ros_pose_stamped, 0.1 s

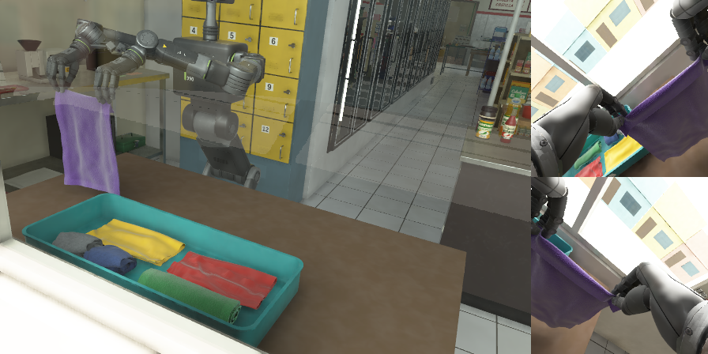R 644 -126 1150, 30 0 -95, 95 10 30, 0, tips 14 38 124, 22 51 126, 4 50 126, -12 47 122, -28 49 109. L 647 62 1149, 30 -1 -96, -94 15 -29, 0, tips 12 -46 122, 23 -55 125, 4 -58 126, -13 -49 122, -28 -51 109. Base. Camera 1576 1057 1463, -84 -39 -38, -46 89 9
right_pose: {position: {x: 0.6435, y: -0.1265, z: 1.1496}, orientation: {x: 0.662, y: 0.734, z: 0.101, w: 0.115}}
right_gripper: {position: 0.0000}
right_thumb: {thumb_x: 0.0142, thumb_y: 0.0375, thumb_z: 0.1244}
right_index: {index_x: 0.0223, index_y: 0.0510, index_z: 0.1259}
right_middle: {middle_x: 0.0037, middle_y: 0.0497, middle_z: 0.1256}
right_ring: {ring_x: -0.0121, ring_y: 0.0468, ring_z: 0.1218}
right_little: {little_x: -0.0280, little_y: 0.0493, little_z: 0.1095}
left_pose: {position: {x: 0.6473, y: 0.0615, z: 1.1487}, orientation: {x: -0.644, y: 0.750, z: -0.101, w: 0.110}}
left_gripper: {position: 0.0000}
left_thumb: {thumb_x: 0.0125, thumb_y: -0.0461, thumb_z: 0.1218}
left_index: {index_x: 0.0234, index_y: -0.0546, index_z: 0.1254}
left_middle: {middle_x: 0.0037, middle_y: -0.0577, middle_z: 0.1264}
left_ring: {ring_x: -0.0129, ring_y: -0.0488, ring_z: 0.1217}
left_little: {little_x: -0.0280, little_y: -0.0509, little_z: 0.1091}
base: {forward: 0.0000, left: 0.0000, turn_left: 0.000}

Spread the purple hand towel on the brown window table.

right_pose: {position: {x: 0.6715, y: -0.1227, z: 1.1684}, orientation: {x: 0.657, y: 0.735, z: 0.108, w: 0.125}}
right_thumb: {thumb_x: 0.0200, thumb_y: 0.0744, thumb_z: 0.1055}
right_index: {index_x: 0.0188, index_y: 0.0286, index_z: 0.1150}
right_middle: {middle_x: 0.0048, middle_y: 0.0387, middle_z: 0.1195}
right_ring: {ring_x: -0.0121, ring_y: 0.0467, ring_z: 0.1218}
right_little: {little_x: -0.0276, little_y: 0.0498, little_z: 0.1095}
left_pose: {position: {x: 0.6742, y: 0.0695, z: 1.1675}, orientation: {x: -0.649, y: 0.743, z: -0.108, w: 0.123}}
left_thumb: {thumb_x: 0.0195, thumb_y: -0.0732, thumb_z: 0.1064}
left_index: {index_x: 0.0199, index_y: -0.0363, index_z: 0.1168}
left_middle: {middle_x: 0.0047, middle_y: -0.0444, middle_z: 0.1202}
left_ring: {ring_x: -0.0128, ring_y: -0.0496, ring_z: 0.1217}
left_little: {little_x: -0.0279, little_y: -0.0513, little_z: 0.1091}
